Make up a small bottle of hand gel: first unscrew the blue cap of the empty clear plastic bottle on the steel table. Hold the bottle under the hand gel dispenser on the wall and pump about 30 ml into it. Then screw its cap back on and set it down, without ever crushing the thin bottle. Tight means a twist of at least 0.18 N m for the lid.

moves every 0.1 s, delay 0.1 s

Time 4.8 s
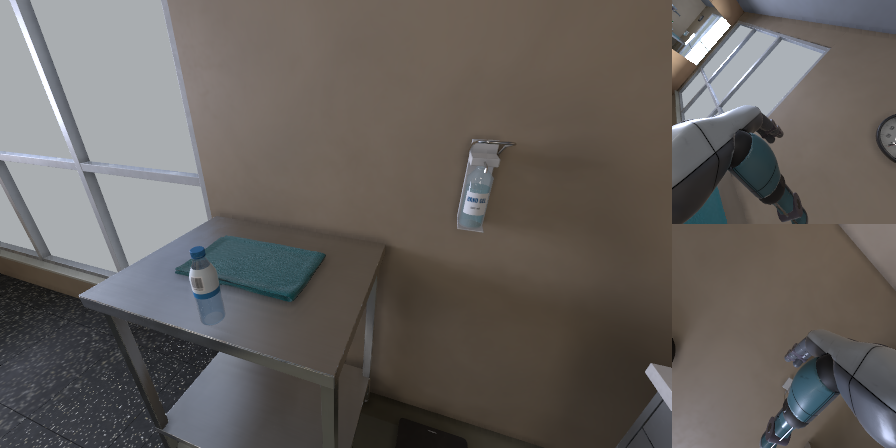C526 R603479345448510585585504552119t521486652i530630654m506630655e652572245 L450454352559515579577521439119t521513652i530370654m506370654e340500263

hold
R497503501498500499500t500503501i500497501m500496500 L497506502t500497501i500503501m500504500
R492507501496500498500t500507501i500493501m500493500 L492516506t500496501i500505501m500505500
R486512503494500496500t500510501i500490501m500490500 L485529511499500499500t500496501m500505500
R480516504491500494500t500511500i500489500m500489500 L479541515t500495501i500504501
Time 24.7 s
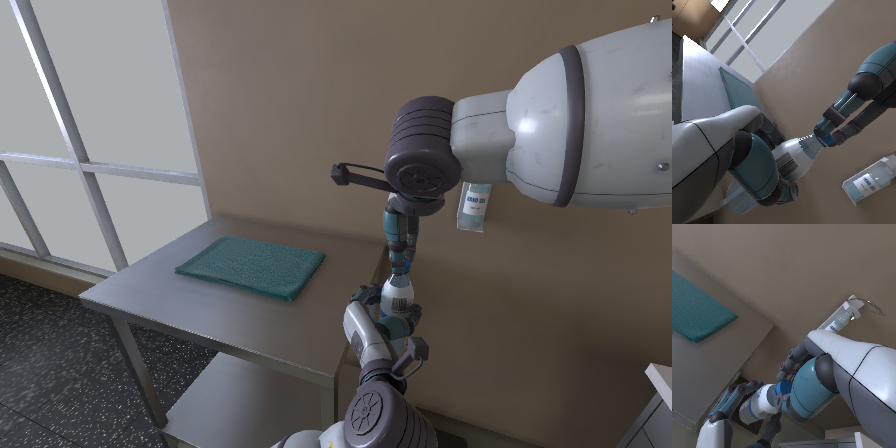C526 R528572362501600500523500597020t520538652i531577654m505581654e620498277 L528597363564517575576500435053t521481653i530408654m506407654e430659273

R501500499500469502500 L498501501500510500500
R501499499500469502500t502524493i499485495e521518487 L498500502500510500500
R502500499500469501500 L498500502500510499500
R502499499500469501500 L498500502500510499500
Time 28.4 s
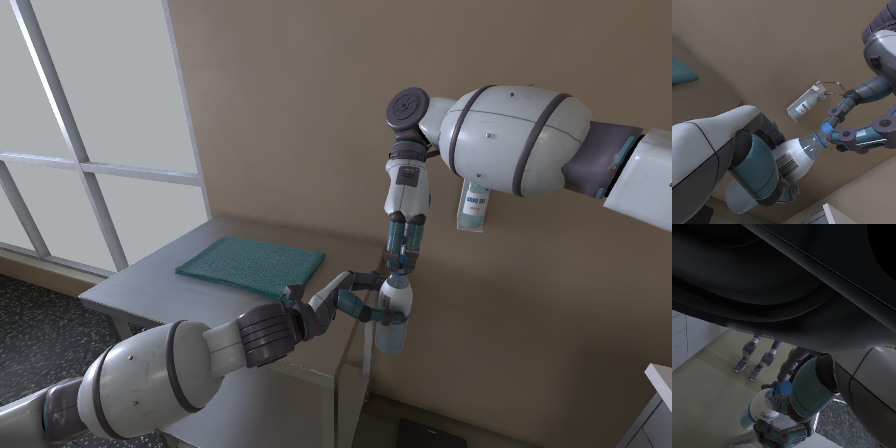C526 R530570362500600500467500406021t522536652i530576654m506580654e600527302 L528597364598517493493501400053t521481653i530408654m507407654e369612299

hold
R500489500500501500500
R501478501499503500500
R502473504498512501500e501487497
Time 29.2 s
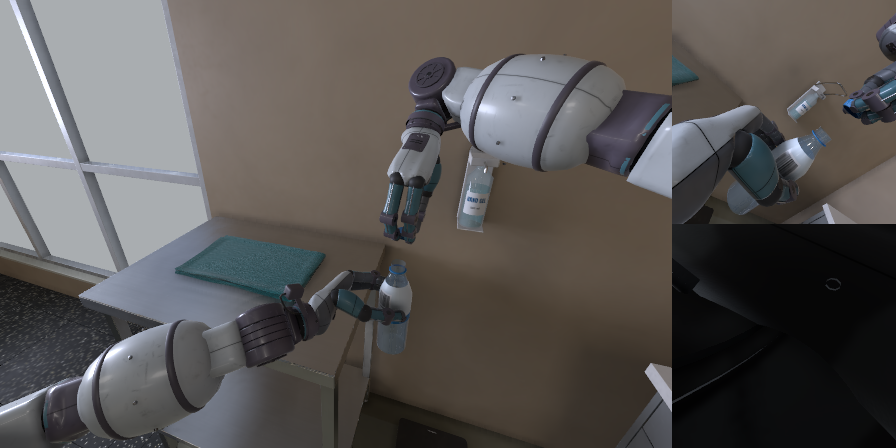C526 R532557365498600494438494421021t522537652i530576654m506580654e601522300 L528597364598517493493500400053t521480653i530408654m507407654e369612299

R506485510496527502500m501489496e516496490 L501499501
R505485510496527502500t502524492e516497490 L504499504500499500500
R506483510496527502500e518494487 L510497510500498500500
R506485510496527502500e519497487 L517498515499496500500
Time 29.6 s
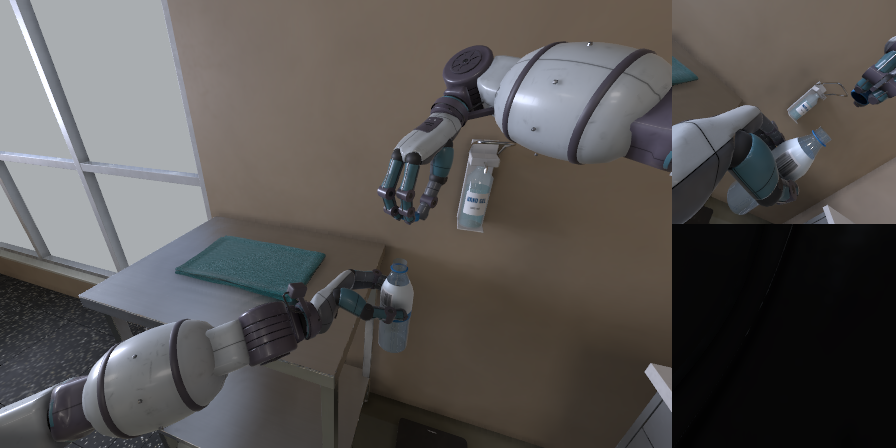C526 R534549370492599489410488457020t522537652i530576654m506580654e609519295 L530596366598517494494500400053t521480653i530408654m507407654e372613301

R507487510496527502500e520506489 L522498520499494501500
R507485510496527502500 L524496523500493501500
R507485509496527502500 L524496523500493500500e536517513
R507485509496526502500 L523497521499493500500
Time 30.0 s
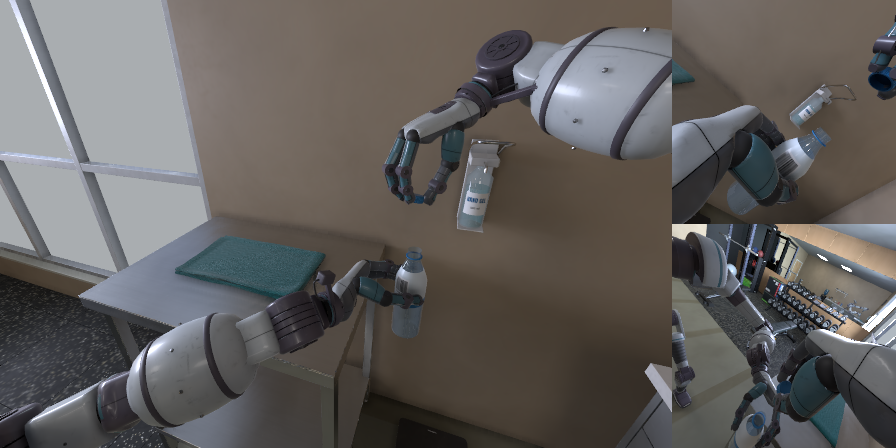C527 R536543373486598486402485492020t522537652i530576654m506580654e614520291 L538596374598518502502499400053t521480653i530408654m507407654e382619305

R506485510495526503500 L523496521499493501500
R507485512495527504500e517489483 L524497522500493501500
R509485514495527504500e516487481 L524497523500493500500
R510485515494526505500e514490482 L524497522499493500500
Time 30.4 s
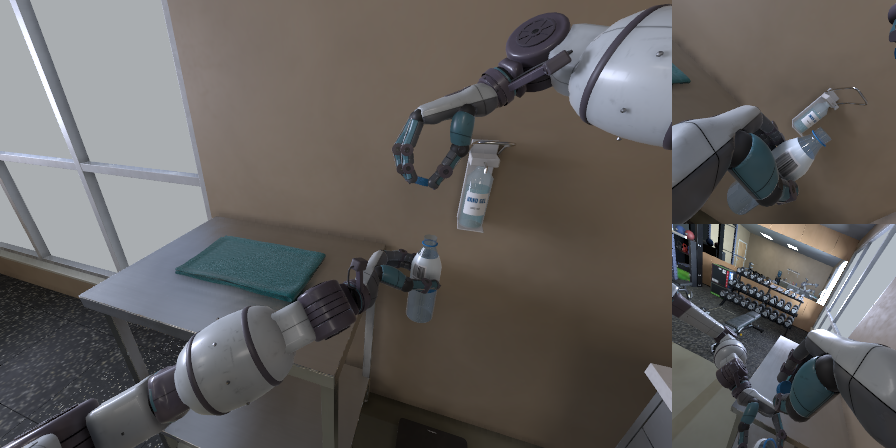C527 R539536379475596485409482537020t522537652i530576654m506580654e623515282 L550594386598518512513499401053t521480653i530408654m507407654e402627311

R511486516494526506500e512490485 L523496522499493501500
R512487518493525508500e511496488 L524497522500494501500
R514486521492524509500e510505491 L524496522500494500500
R516489525492522512500 L524497522499493500500
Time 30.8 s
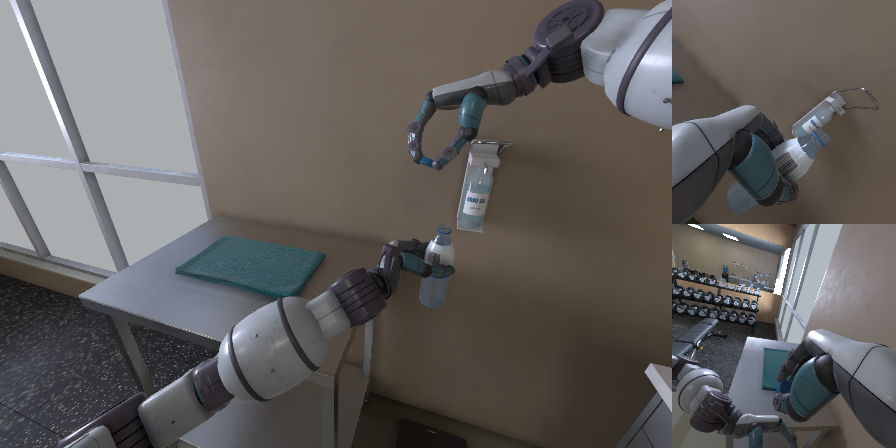C526 R543530386462591486427480566020t522537652i530576654m506580654e626512278 L559592395596519519520498402053t521480653i530408654m507407654e414628315

R518491528491521514500 L524497522499493501500e538502508
R520489530491520516500e505517502 L524497522500493501500e537499508
R520490531492519518500 L523496522500493501500e538499506
R520494531491518519500e503522504 L524498522500493501500e539499505
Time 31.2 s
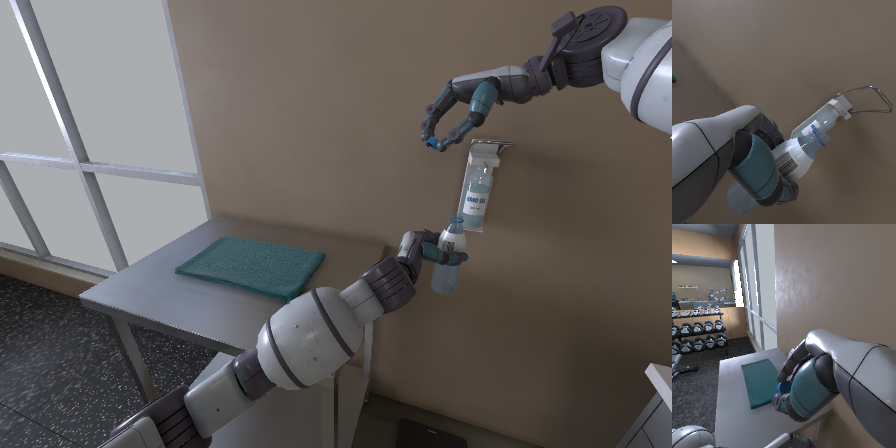C526 R550524398439579489456478587020t522537652i530576654m506580654e628516278 L569591405594520528530497404053t521480653i530408654m507407654e431629319

R520492531491518519500e502522505 L524496522500493500500e538496506
R520493531491518518500 L524498521499493500500e538495505
R519492531491518518500 L524497522499493500500e538494505
R518491530492519518500e500514503 L523496522500493501500e538491505
